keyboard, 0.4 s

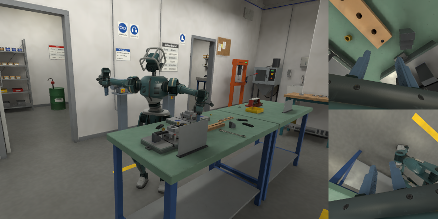R -526 279 1743, 0 100 0, 3 0 100, 26. L 270 400 1375, -2 99 11, -26 10 -96, 52. Base. Camera 502, 1 23 97, 100 -3 0

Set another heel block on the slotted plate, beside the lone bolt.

L> d12 f17 s52 i2 q17 l2
